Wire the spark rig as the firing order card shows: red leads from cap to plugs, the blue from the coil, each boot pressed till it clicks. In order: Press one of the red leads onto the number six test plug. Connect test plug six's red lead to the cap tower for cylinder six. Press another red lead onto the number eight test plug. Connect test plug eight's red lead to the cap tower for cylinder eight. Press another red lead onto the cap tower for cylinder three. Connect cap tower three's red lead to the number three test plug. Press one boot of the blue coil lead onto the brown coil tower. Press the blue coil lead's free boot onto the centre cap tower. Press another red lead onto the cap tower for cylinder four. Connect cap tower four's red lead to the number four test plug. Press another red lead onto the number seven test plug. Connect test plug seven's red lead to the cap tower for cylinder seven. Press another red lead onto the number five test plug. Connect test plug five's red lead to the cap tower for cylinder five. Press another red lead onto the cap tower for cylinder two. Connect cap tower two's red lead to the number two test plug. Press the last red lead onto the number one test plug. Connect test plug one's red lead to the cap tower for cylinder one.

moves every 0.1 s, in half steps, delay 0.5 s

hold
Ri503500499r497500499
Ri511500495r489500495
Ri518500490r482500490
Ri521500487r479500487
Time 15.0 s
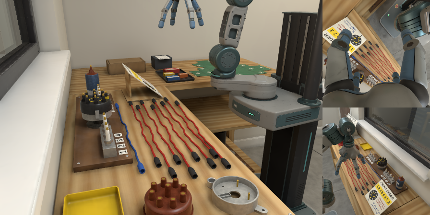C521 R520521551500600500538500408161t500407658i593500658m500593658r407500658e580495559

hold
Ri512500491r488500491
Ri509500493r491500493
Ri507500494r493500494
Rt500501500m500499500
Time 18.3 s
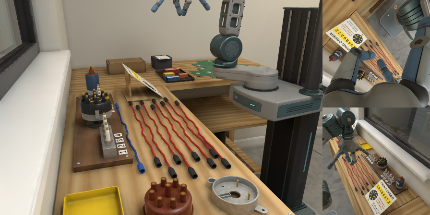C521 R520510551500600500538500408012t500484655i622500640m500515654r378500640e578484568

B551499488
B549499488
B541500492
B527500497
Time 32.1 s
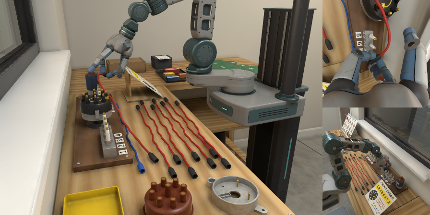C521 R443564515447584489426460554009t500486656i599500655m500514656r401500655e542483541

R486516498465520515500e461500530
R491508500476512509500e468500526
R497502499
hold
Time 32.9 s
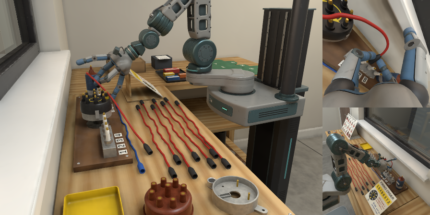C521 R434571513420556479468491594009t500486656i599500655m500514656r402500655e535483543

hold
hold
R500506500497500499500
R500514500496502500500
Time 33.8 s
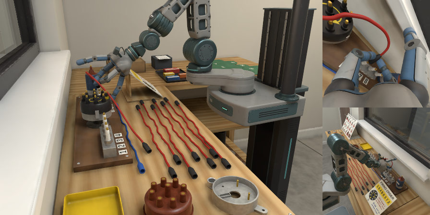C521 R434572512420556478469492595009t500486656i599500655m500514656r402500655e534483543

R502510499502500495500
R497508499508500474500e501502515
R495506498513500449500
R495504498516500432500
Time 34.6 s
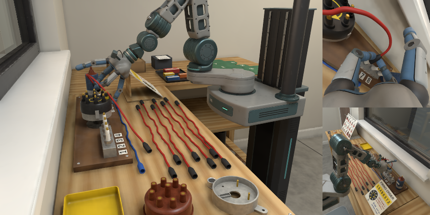C521 R434575512426565480469493595009t500486656i598500655m500514656r402500655e530484544

R511506504492500530500
R518506505485500556500
R521508508481500567500e560490538
R519508507484500559500e531496527
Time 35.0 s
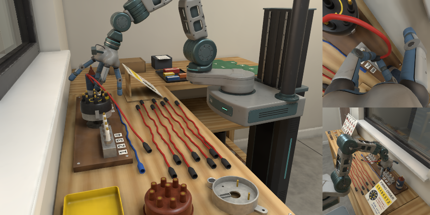C521 R434575512462592489466497594009t500486656i598500655m500514656r402500655e522486541

R514508507489500543500e503502510
R508510503493500523500e489504501
R504514503
hold
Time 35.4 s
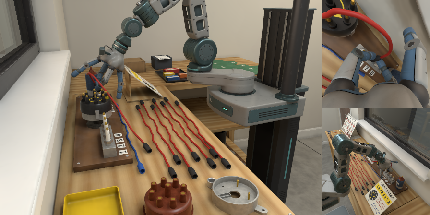C521 R435576512440578484468495594009t500486656i598500655m500514656r402500655e528484544

R501510502t500511495i499500500m500480489r501500500
hold
hold
hold
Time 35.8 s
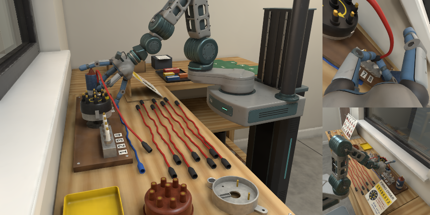C521 R437576513421558478469494595009t500486656i598500655m500514656r402500655e531484547

hold
hold
R499506503501498493500t500509495m500484491
R498504501502494486500t500504498m500494497
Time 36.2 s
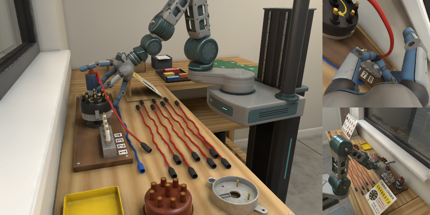C521 R437577513421558478469494595009t500486656i597500656m500514656r403500656e530484546

R496502502502492481500t500499500m500501500
R496500502503492479500t500497500m500503500e500504524
R496496500503490479500m500503500
R498492501502490481500
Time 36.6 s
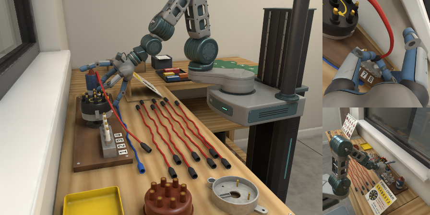C521 R437577513422558478469494595009t500486657i597500655m500514656r403500656e530484547

R498492501503492483500t500499500i502500499r498500499
R497494499502492486500
R498496501500496491500i510500495m500501500r490500495
Rt500499500i514500492m500502500r486500492
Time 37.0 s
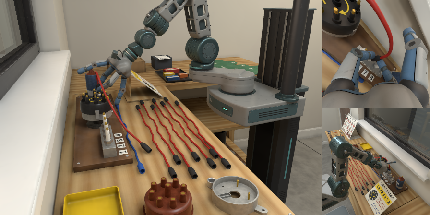C521 R436577513431568475463496593014t500483657i597500655m500516657r403500656e530485550

Rt500499501i515500491m500502501r485500491
Rt500499501i513500491r487500491
Ri510500492r490500492
Ri508500493r491500493
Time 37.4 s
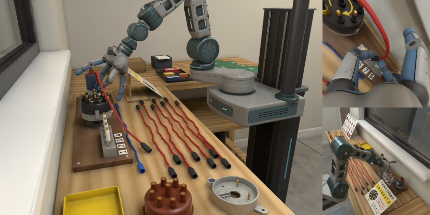C521 R436576513441576473458500591017t500482657i599500655m500517657r401500655e530485552

R499500498t500505500i507500495m500495500r493500495
hold
Rt500506500m500495500
Rt500501500m500494500
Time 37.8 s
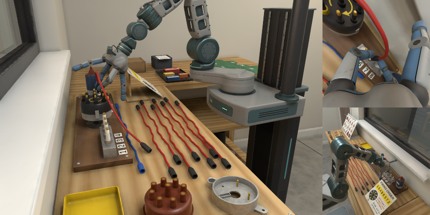C521 R436576513442576473458500591020t500481658i616500645m500520657r384500645e529485553

Rt500511493i498500501m500483490r502500501
Rt500523485i495500504m500467476r505500504
R500502500t500531478i493500506m500458463r507500506
R500506500t500529479i493500505r507500505
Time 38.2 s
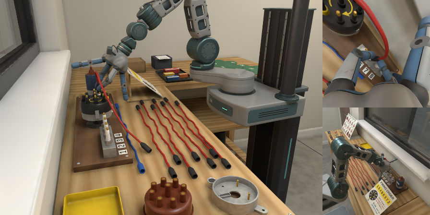C521 R436576513442576473458500591013t500484658i624500638m500516658r376500638e529485553

R500510500i493500505r507500505
R500516500t500528480i493500505r507500505
R500522500i493500505r507500505
R501524502t500527482i493500505m500458464r507500505
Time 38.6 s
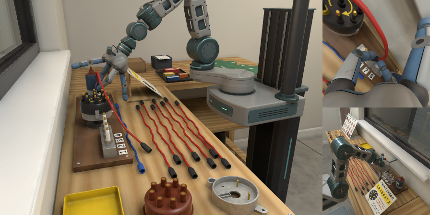C521 R436576513442576473458500591008t500486657i621500641m500514657r379500641e529485553

R503526501i493500504r507500504
R501522502t500527481i493500504r507500504
R500524500i492500504r508500504
hold
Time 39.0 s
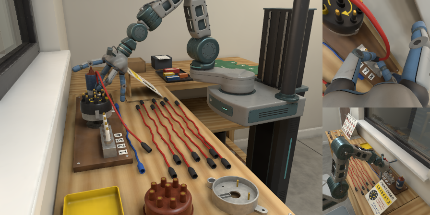C521 R436577513441576472458500591008t500488655i612500647m500514657r388500647e528485552

Ri495500503r506500503
hold
hold
R500514500501500497500
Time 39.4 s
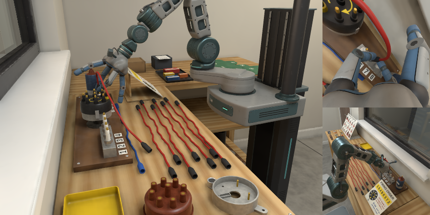C521 R436578513440575472458500591007t500488655i604500652m500514657r396500652e528485552

R500504500500500500500t500521487m500466475
R500502500t500508496m500487493
Rt500499500m500501500r499500500
Rt500497500m500503500
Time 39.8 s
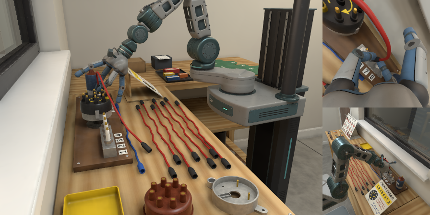C521 R436578513440575472458500591007t500488655i598500655m500514657r402500655e528486552

Rt500497500
hold
Rr501500500
Ri506500497m500502500r494500497
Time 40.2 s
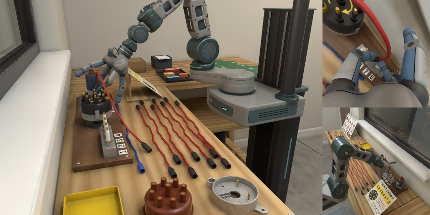C521 R436578513440575472458500591009t500487656i598500656m500515657r403500656e528485552

Rt500498501i515500491r485500491
Rt500497501i515500491r485500491
Rt500497501i514500490r486500490
R500498500t500498501i512500491r488500491
R503488501504500494500i510500492r491500493
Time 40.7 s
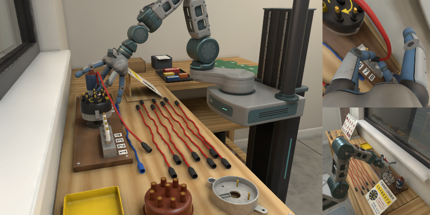C521 R436578513440575472458500591015t500484656i598500656m500518657r402500656e528485552

R505476502507500486500r494500495
R514466507510500480500i504500497r496500497
R528462513512500474500
R543462521514500469500
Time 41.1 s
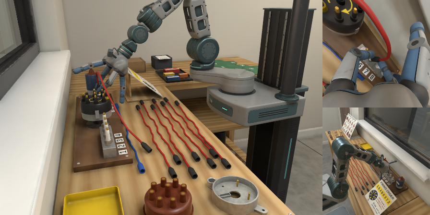C521 R436578513440575472458500591020t500481657i613500647m500520657r387500647e528485552

R555462527517500465500
R567460533518500463500
R577456536518500463500t500499500m500502500
R586452541515500471500
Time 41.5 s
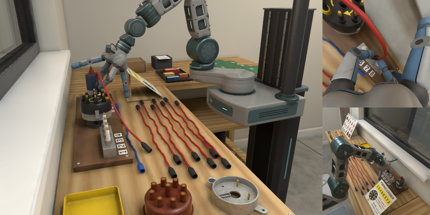C521 R438574513447581475458500591021t500480657i623500639m500520657r377500639e530485552

R591450541511500477500t500499500m500501500
R592448534507500486500e563500534
R586452517503498492500
R559476474503488496500
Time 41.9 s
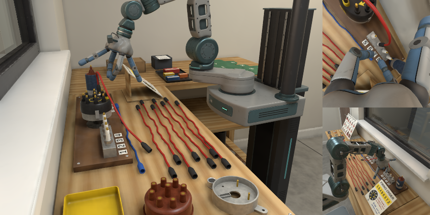C521 R450566519468594485457500590021t500480657i624500638m500520657r376500638e535484553

R529504431503476496500
R511520408503468496500
R510522409502464499500
R511520411501462502500
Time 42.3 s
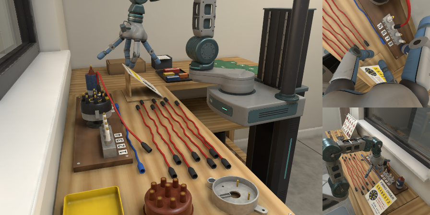C521 R469556527483598493457500590023t500479657i624500638m500521657r376500638e546483558

R510522409504460503500
R508520410504458505500
R510520413503456505500
R510520415503456505500
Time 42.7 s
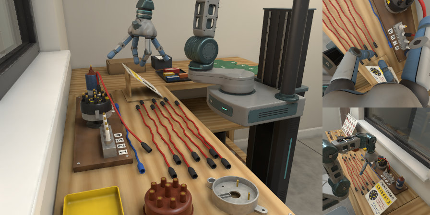C521 R477554516486599492444499583023t500479657i624500638m500521657r376500638e548484558

R509520416504454505500
R508520414505452506500
R510520413505452506500
R510518413506450508500
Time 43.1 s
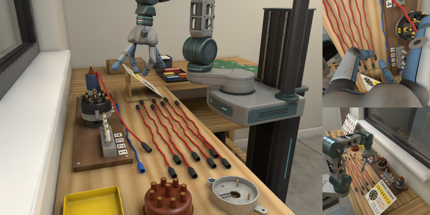C521 R479559497487599491422496563023t500479657i624500638m500521657r376500638e541483550

R509518416508448507500
R509520416510446506500
R508520414512446507500
R510520413514446507500
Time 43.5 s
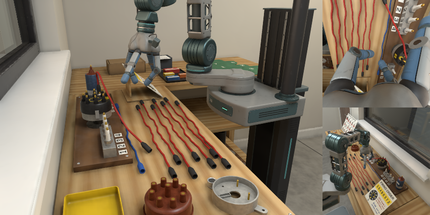C521 R481563478487599490406491533023t500479657i624500638m500521657r376500638e535483539

R510520413515444504500
R508520414516444501500
R507518417517446499500
R508516423516452497500
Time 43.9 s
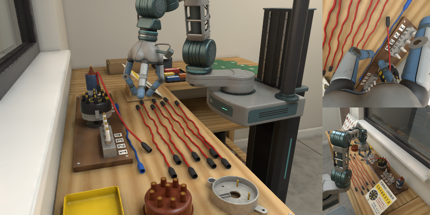C521 R483567460486599491401485494023t500479657i624500638m500521657r376500638e530485524

R507516432513458496500
R507514441513462494500
R504512447512468492500
R502508466507480497500
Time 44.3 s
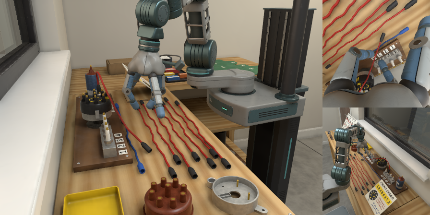C521 R484571442486599497413486454023t500479657i624500638m500521657r376500638e526489505

hold
R501498502
hold
R501504502
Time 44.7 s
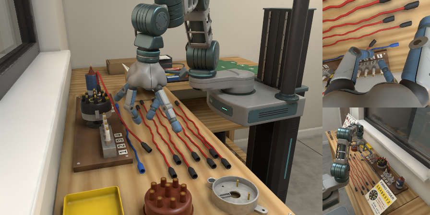C521 R486575427490599504432496427023t500479657i624500638m500521657r376500638e525497486

R500514509
R499526516501500497500e487508515
R500540522
R500548527501498497500
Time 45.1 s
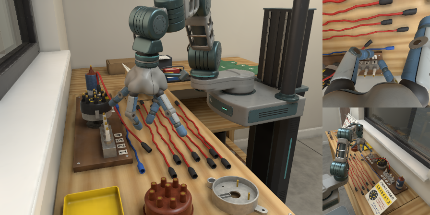C521 R486575423491599506439500421023t500479657i624500638m500521657r376500638e525499480

R500552529
R499552529
R499552529498500501500
R500548527
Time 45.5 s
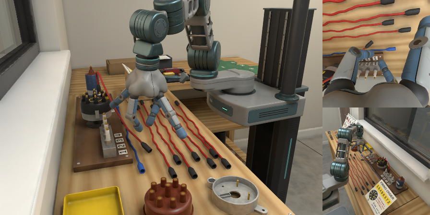C521 R486577424491599507439500421023t500479657i624500638m500521657r376500638e524500482

R499538516498498501500
R498530505
R498520501
R498514501
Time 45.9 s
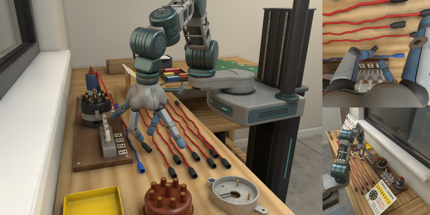C521 R486589430493599507440501420023t500479657i624500638m500521657r376500638e521501486

R499508503
Ri501500499
Ri501500499
hold
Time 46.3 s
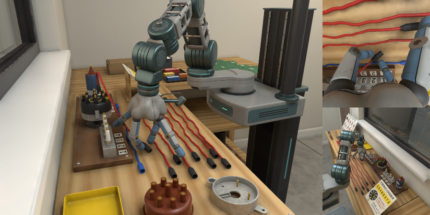C521 R486598434492599506440500420023t500479657i624500638m500521657r376500638e520501487

Rt500505500i499500501m500495500
hold
Rt500505500m500495500
Rt500505500m500495500
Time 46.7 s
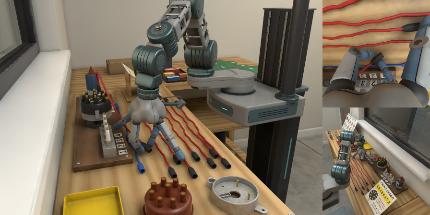C521 R486600434492600506440500420023t500479657i625500637m500521657r376500638e520502487

Rt500501499m500499499
Rt500507497i498500502m500490495r501500501
Rt500512494i494500505m500481490r504500504
Rt500515492i493500507m500477487r507500506
Rr507500506
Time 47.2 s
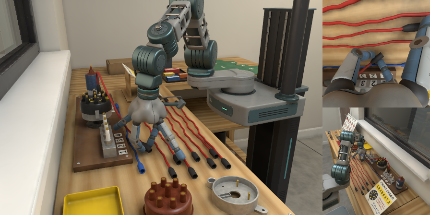C521 R486600434492599506440500420015t500484658i625500637m500517658r376500638e520502487

Ri493500506r507500505
Ri493500506r507500505
Ri493500506r507500505
Rr507500505
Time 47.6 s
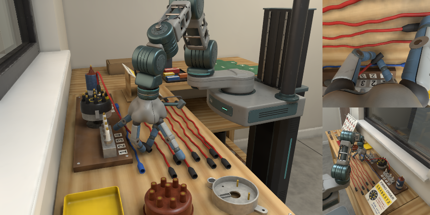C521 R486600434492600506440500420011t500486657i624500638m500515657r377500639e520502487

R498498501i492500506r507500505
R498478501
R499456503
R498432510i493500505r500500499
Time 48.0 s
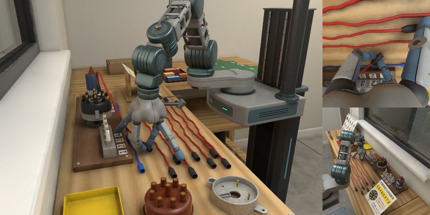C521 R486600434492600506440500420010t500486657i622500640m500515657r386500646e520502487

R496420520498498505500i493500505r499500499
R493420537498486519500i493500505r501500500
R493430550498474534500i493500504r505500502
R494444547505466542500i493500504r505500503
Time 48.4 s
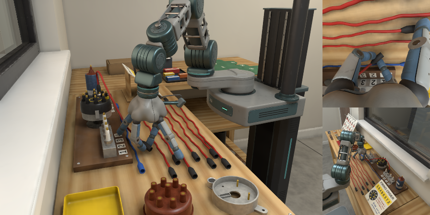C521 R486598434493600506440500420010t500486657i617500644m500515657r393500652e520501488

R497456539510460544500i494500503r506500503
R497466530514458544500i494500503r505500503
R498472528517458545500
R498476523518456542500i496500502
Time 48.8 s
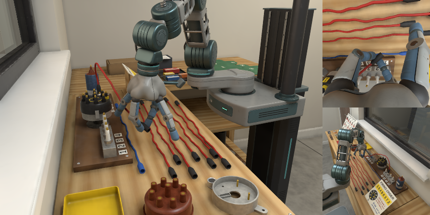C521 R485585437489599504442497419010t500486657i610500649m500515657r394500652e524494496

R498480519518456542500
R498482519517456541500r500500499
R496482520517456541500
R486480522514458540500t500512493m500480489r501500500
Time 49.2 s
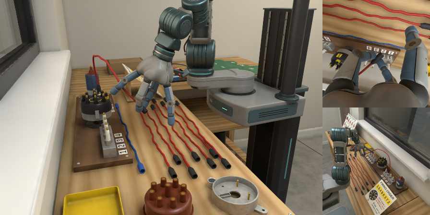C521 R483572447456590500472487405010t500486657i601500654m500515657r400500655e534488506

R474480524513462536500t500514493m500478488
R456490514509476523500
R439502502
R429516490
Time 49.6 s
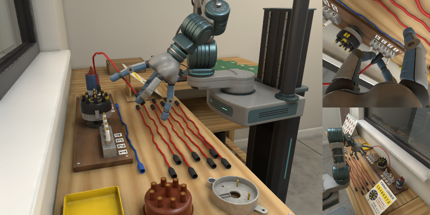C521 R482567451432573492507496400010t500486657i598500656m500515657r402500656e539486512

R428524483
R431528482
R437526484
R448522485
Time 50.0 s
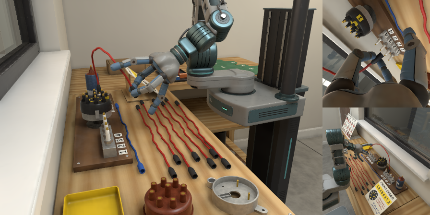C521 R477563455420557479531509405010t500486657i598500656m500515657r403500656e539485518

R461516488
R479508492
R491502500t500512494m500481490
Rt500508496i499500500m500488494r501500500
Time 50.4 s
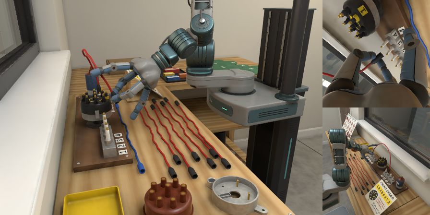C521 R461567452420556479532510406010t500486657i598500656m500515657r403500656e534487512

Rt500506497m500490495
hold
R502502499500498500500t500507497r499500500
R502508499
